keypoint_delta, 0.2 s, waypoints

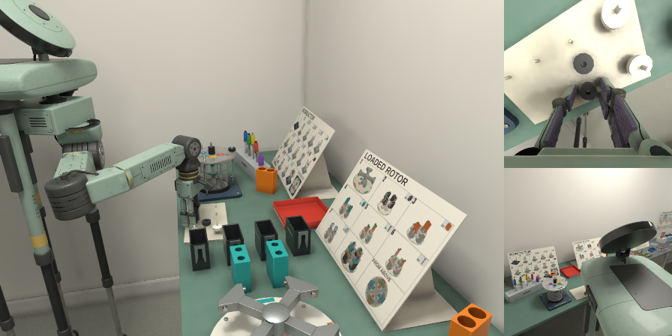R -211 593 1084, 0 100 0, -33 0 -94, 40. Base. Camera 624, -1 36 93, 100 3 0

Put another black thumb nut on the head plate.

R499500500494500482507500518 B500500500
